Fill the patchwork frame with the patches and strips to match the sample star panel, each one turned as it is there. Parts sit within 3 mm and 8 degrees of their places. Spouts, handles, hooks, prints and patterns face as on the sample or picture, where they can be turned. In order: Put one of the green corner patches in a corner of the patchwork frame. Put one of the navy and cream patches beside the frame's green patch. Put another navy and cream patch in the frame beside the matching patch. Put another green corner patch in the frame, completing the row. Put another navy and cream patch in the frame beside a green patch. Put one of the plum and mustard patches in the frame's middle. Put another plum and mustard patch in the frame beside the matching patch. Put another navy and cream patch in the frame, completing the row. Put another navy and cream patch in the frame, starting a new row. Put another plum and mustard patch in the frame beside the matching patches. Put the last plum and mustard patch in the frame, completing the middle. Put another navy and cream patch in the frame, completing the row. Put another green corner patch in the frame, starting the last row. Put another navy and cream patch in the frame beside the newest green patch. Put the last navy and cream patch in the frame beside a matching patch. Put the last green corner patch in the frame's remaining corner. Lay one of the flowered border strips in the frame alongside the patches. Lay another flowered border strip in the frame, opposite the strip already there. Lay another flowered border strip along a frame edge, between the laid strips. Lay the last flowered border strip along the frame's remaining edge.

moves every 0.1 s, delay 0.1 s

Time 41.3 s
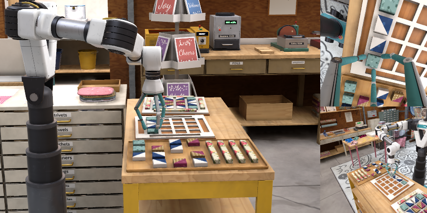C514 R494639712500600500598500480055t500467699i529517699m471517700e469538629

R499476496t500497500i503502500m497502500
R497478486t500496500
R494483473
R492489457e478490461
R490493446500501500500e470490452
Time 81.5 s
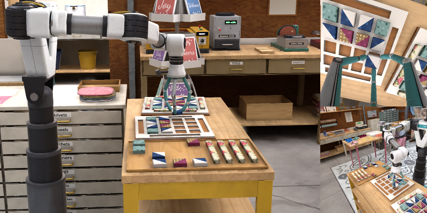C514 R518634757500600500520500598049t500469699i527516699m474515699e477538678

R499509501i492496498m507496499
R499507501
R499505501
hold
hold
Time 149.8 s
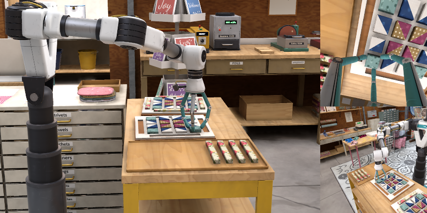C514 R535640715500600500520500598049t500469699i527516700m473516700e476538651

hold
R499499500
hold
hold
R499501501t500502500i497498499m503498499
R499502501t500500501i499500500m499500500
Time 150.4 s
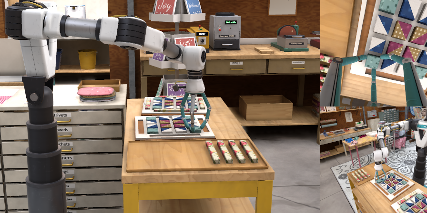C514 R535641715500600500520500598050t500469699i527516700m473516700e476538651

Rt500499500i501501500
Rt500498499i502501500m499501500
R499498501t500498499i502501500m499501500
R499497501
R499493501m499501500
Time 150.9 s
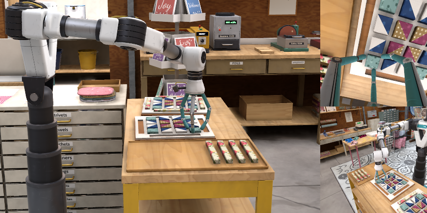C514 R535641715500600500520500598055t500466699i529517700m471517700e476539651

R499489501
R499483501m499500500
R499478501t500499501
R499477501e499487496
R499479501e500487498
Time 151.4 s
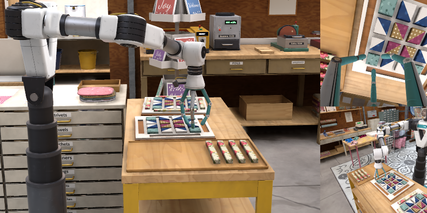C514 R535634715500600500520500598056t500465700i529517700m470517700e476535649

R499484501
R499489502
hold
R499496501
hold
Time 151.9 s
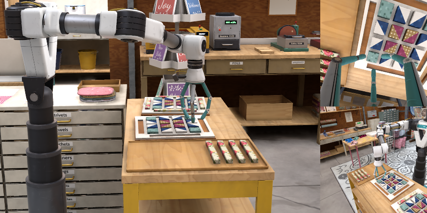C514 R535630715500600500520500598056t500465700i529517700m470517700e476532649

hold
R499499501
hold
B499500505
B498499514
B496497524
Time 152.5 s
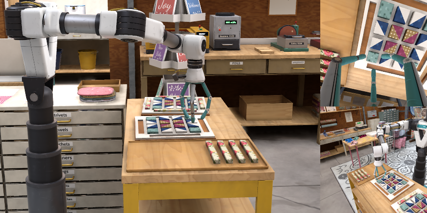C514 R535630716500600500519500598056t500465700i529517700m470517700e477532650

B494495534
B492494543
B490493551
B489492559
B488491566
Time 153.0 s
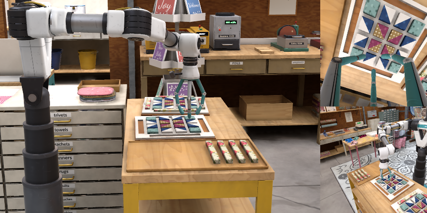C514 R529630737500600500505500600056t500465700i529517700m470517700e482532664

B488491572
B487490576
B486489579
B485489582
B486489583
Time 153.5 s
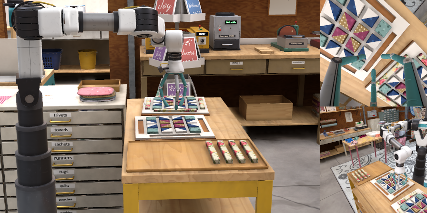C514 R512630772500600499477501597056t500465700i529517700m470517700e486532690

B486488582
B486489580
B486489577
B487490573
B488491568
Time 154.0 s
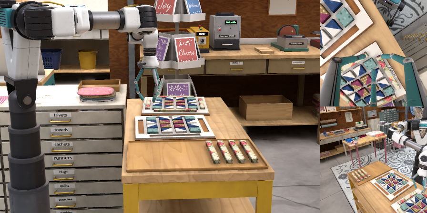C514 R483630802500600499450501586056t500465700i529517700m470517700e483532716

B489492562
B490493555
B492494546
B494495537
B495496528
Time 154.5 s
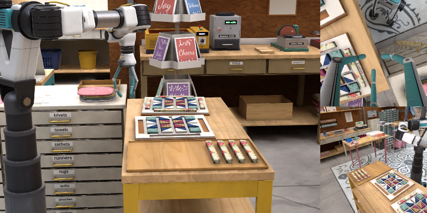C514 R458630818500600500433501574056t500465700i529517700m470517700e476532733

B497498518
hold
hold
hold
hold
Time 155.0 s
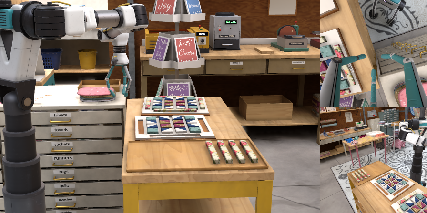C514 R453630821500600500430500571056t500465700i529517700m470517700e475532735

R500499496t500503500i498499500m502499500
R504499492t500506500i495497500m505498500
R512499480500501500500t500506500m505497500
R520498467500502500500t500503499i496498499m504498499
R527499454500502500500t500507498i492495498m508495498e533493457
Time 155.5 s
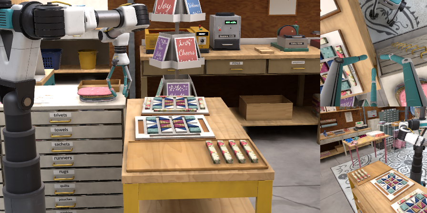C514 R455630817500600500430500572045t500471700i525515700m475515700e480531730

R532499446500502500500t500501500i500499500m500499500e535492450
R535499442500502500500t500499501i502501501m498501501e534494446
R535499441500502500500t500497501e531496444
R535498441500502500500e527494443
R535499441499502500500
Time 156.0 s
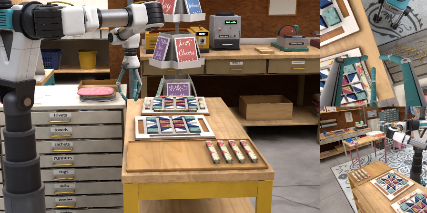C514 R471630794500600501432500574042t500473700i524514700m476514699e494528706

R535499442499502500500
R535499442499502500500
R535499442499502500500
R535499441500502500500
R535499441500502500500e506498438
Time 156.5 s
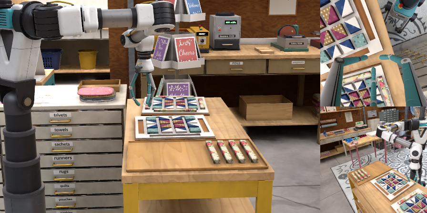C514 R487630768500600500435500576043t500472700i524514700m476514700e502527679

R535499441500502500500e502497438
R535498442499502500500
R535498442499502500500
R535500441499502500500
R536499441499502500500
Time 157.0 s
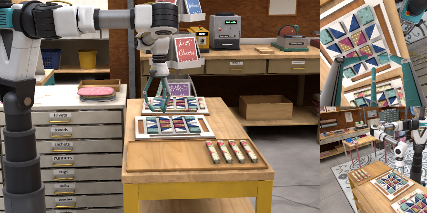C514 R503630743500600501437500578043t500472700i524514700m476514700e502527653

R535499441499502500500
R535498441500502499500
R535499442500502499500
R535498442500502499500
R536498442499502500500
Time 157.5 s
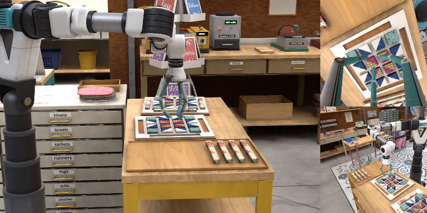C514 R520630717500600501439499579043t500472700i524514700m476514700e495530630

R536498442499502500500
R535499441499502500500
R535499441500502499500
R535498441500502499500
R535498441500502499500
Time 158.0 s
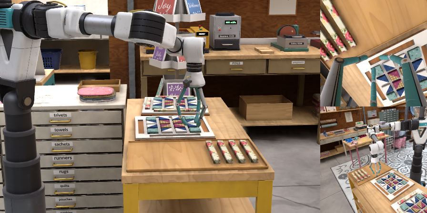C514 R536630692500600500442499581043t500472700i524514700m476514700e488532615

R536499442499502500500e488504483
R535500442499502500500e491505488
R535502443499502500500e494504492
R533504446500502499500e496502496
R527507455500502499500e500501501
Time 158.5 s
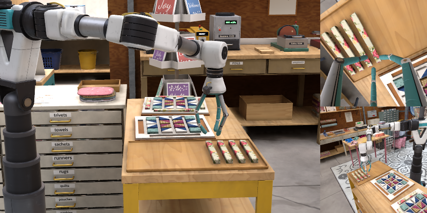C514 R553631667499600500444499583043t500472700i524514700m476514700e484533609

R519510467500502499500e502501503
R510510481
R504510491
R500508497
R498505499
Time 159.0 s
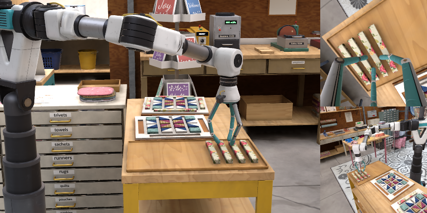C514 R560636655500600501446499584043t500472700i524514700m476514700e484533610

R498502501
R498500501
hold
hold
R498503500
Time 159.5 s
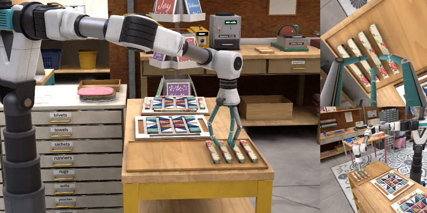C514 R560637655500600500446500584043t500472700i524514700m476514700e484533610

R498508500
R498512499
R498511500
R498508500
R498504500t500503500i497499500m503499500
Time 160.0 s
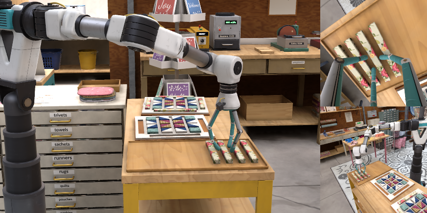C514 R560642656500600500446500584043t500472700i524514700m476514700e485534611

Rt500509500i493496500m507496500
Rt500512500i490494500m510494500
R498498500t500511500i490494500m510494500
Rt500502499i495497498m504498499
R498498500t500502498i495496497m502500498
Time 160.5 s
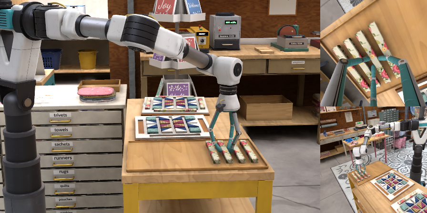C514 R560642655500600500446500584026t500481700i519511701m484508700e485534612

R498496500m502501498
R498490500m502502499
R498482500t500502499i495495498
R497475500500501500500
R496472501500504500500i494496498m503499499
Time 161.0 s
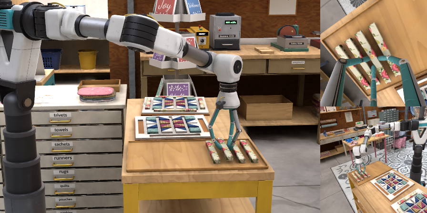C514 R560638655500600500446500584027t500481699i519511700m484509699e484533610

R494475505500510500500
R490481509499516500500
R484487515499520500500
R479491520500522500500
R475495524500523500500
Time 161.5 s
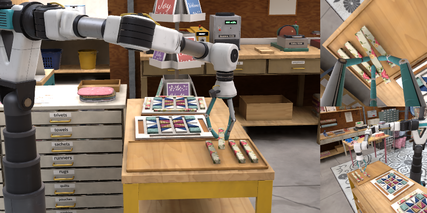C514 R555630660500600500467500594027t500481699i519511700m484508699e482533607

R473497526500523501500
R472498527500523501500
R472498527501524501500
R472498527501524500500
R472499527501524500500
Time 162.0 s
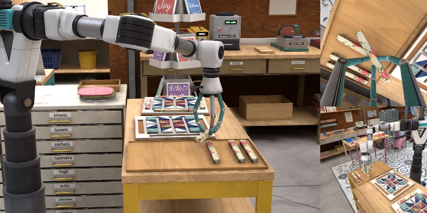C514 R544630671500600500502500600027t500481699i519511700m484508699e482533607

R472499527500523500500
R472499527500523500500
R472498527500523500500
R472498527500523500500
R472498527500524501500
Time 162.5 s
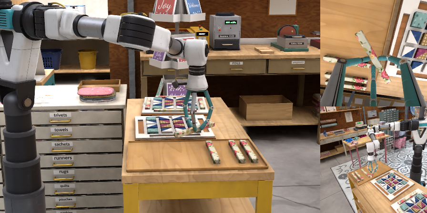C514 R532630683500600500536500593027t500481699i519511700m484508699e483533609

R472499527500524501500
R472499526501524500500
R472500526501523500500
R474502525501523500500
R477504523500523500500
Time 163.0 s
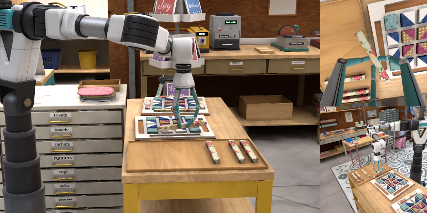C514 R521630694500600500566500575027t500481699i519511700m484508699e486533613

R482507518500522500500
R486509512500520500500e507499509
R491510506500514500500e505498506
R496510503e503498504
R498510501e503500503
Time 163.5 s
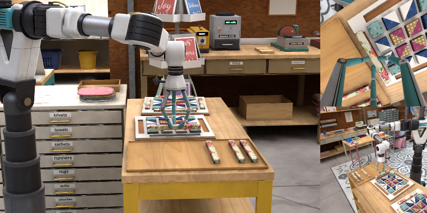C514 R515635700500600500583500556027t500481699i519511700m484508699e488533617

R499509500e503501502
R499507500e502501502
R499504500e501500501
hold
hold
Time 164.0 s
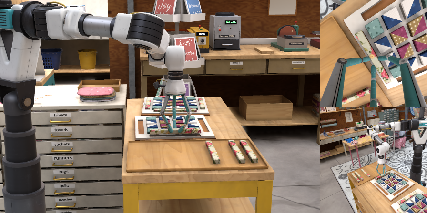C514 R516638700500600500583500556027t500481699i519511700m484508699e489533618

hold
R498502500
R498506500
R499507500
hold
R498501499
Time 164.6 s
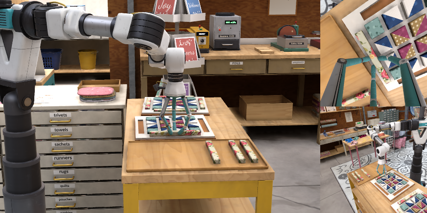C514 R516640700500600500583500556027t500481699i519511700m484508699e490533619

R497500498
R497500499
R499499500
Ri496496498m503501499
hold
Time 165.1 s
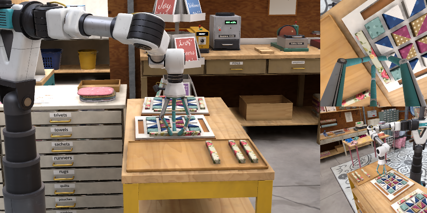C514 R515641700500600500583500556027t500481699i519511699m484508698e489533618

hold
Ri495496499m502500500
hold
hold
R499499500
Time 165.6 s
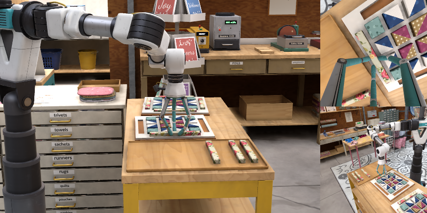C514 R515641700500600500583500556027t500481699i519511700m484509699e489533618

R499500500
hold
R498500500
hold
hold
hold
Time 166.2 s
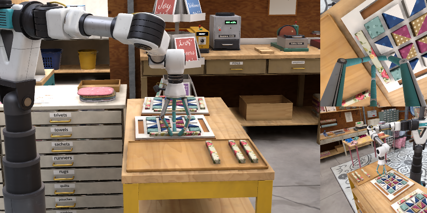C514 R515641700500600500583500556027t500481699i519511700m484509699e490533619

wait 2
R499500500t500501499i495497498m502500499
Rt500498500i498499499m499501500
Rt500495501i501500500m495503501
Rt500495501i503501500m495504501
Rt500495501m495504501
Rt500498500i503501500m498502500
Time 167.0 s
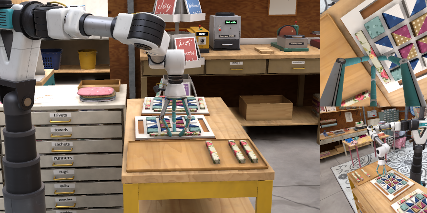C514 R515642700500600500583500556035t500476699i521512699m479511699e490533619

R498498500i501501500
R498496500
R498490500
R499483500
R499477499500501500500
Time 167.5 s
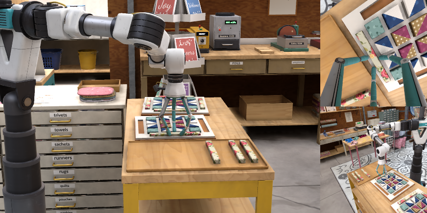C514 R515639700500600500583500556038t500475699i522513699m478513699e489533618

R501474496500502500500t500498500i502501500m498501500
R507477488500506500500
R515482477500510500500t500498500
R524488465500513500500
R530492456500515500500
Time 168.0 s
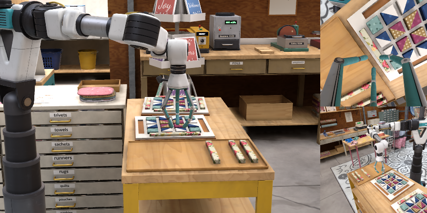C514 R520631693500600500588500547043t500472699i524514699m476514699e485533611

R534496451500515500500e482505478
R536498449499515500500e483507482
R537499449499515500500
R536499449499515499500
R535502449500515499500
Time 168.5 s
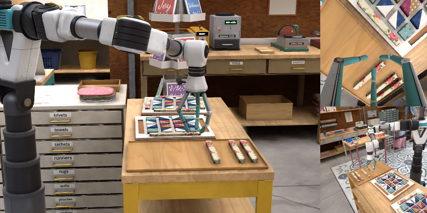C514 R537630672499600500597501526043t500472699i524514699m476514699e478535603

R533505452500514499500
R527508460500514499500
R520510471499512499500
R511510483499509500500
R504509492
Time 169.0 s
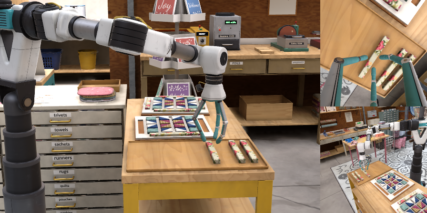C514 R548634655500600500600500506043t500472699i524514699m476514699e477535602

R500507498
R498505499
R498502500
hold
hold
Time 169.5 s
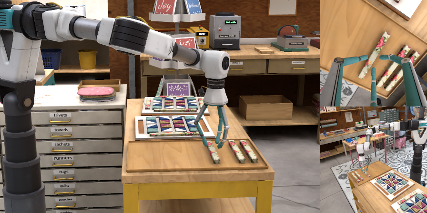C514 R549637655500600500600500505043t500472699i524514699m476514699e478535603

hold
hold
hold
R499498501
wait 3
R499504500
R499509500
R499512500
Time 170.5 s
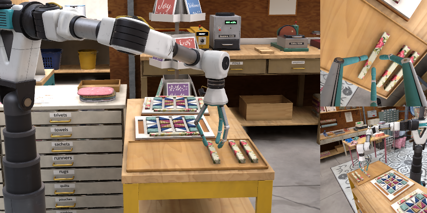C514 R549638655500600500600500505043t500472699i524514699m476514699e478535603

R499511500
R499508500
R498505499t500503500i498499500m502499500
Rt500508500i493496500m507496500
R498499500t500512500i490494500m510494500
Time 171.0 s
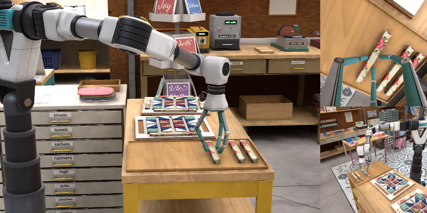C514 R549642655500600500600500505040t500474699i523513699m477513699e479534604

Rt500512500i490494500m510494500
Rt500502499i498498499m502498499
R499497500t500503497i497497497m503497497
R499496500
R498489500i498497499m502497499
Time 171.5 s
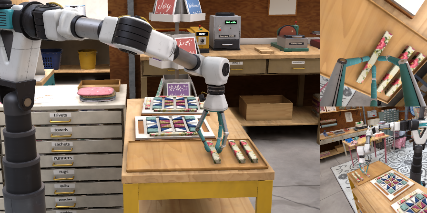C514 R549642655500600500600500505028t500479699i517511699m483511699e479534604

R498482500i499497500
R498476501500499499500
R497473503500496500500e496503497
R495475511500491500500
R492480521500485500500m501496499
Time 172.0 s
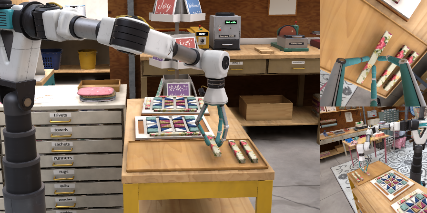C514 R549634656500600500600500508028t500479699i517510699m483511699e477535602

R487487534500481500500
R483492547500479500500
R480495556500478500500
R479497560500478500500
R479498562500478500500
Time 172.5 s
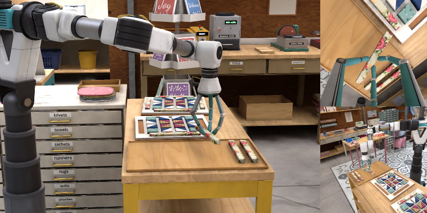C514 R543630673500600500593500536028t500479699i517510699m483510699e483533609

R478499562500479500500
R478499562501479500500i499496499
R478498562501478500500
R478498561501478501500e523492541
R479498562500478500500e523489545
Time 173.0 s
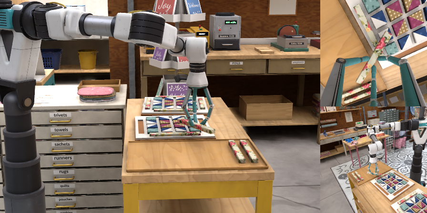C514 R534630700500600500577500564028t500478699i517510699m483510699e493531624

R479498562500479500500e520489547
R478499561500479500500
R478498561501478500500
R478499562501478500500
R478499562501478500500
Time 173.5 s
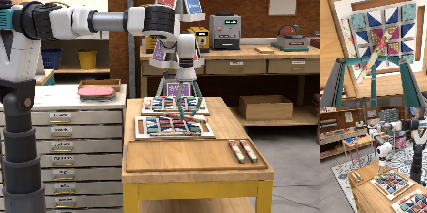C514 R525630727500600500552500586028t500478699i517510699m483510699e500527646

R479499562500479500500
R479499562500479500500e506497556
R479499561501478500500e503496556
R480501557501478500500e501499554
R481503552501479499500
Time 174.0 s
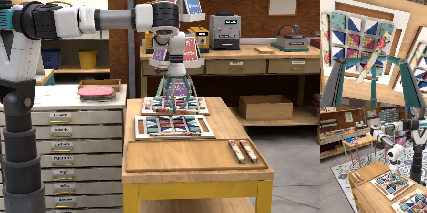C514 R516630754500600500521500598028t500478699i517510699m483510699e503526671

R485507540500480499500
R490507528501482499500
R494510514500487500500
R497511506
R498511502
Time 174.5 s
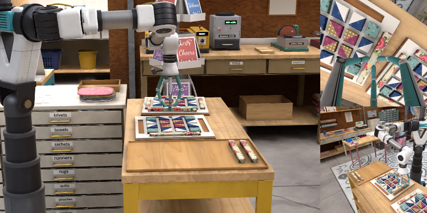C514 R511634768500600500495500600028t500478699i517510699m483510699e502528683

R499509500
R499506499
R499504499
hold
hold
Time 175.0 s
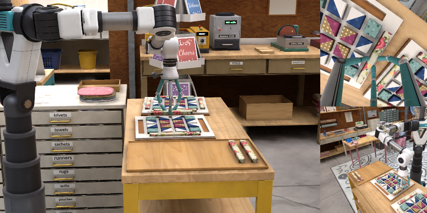C514 R511638769500600500494500600028t500478699i517510699m483510699e501530684

R498499500
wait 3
R498502499
R498505499
R498506500
R499504501
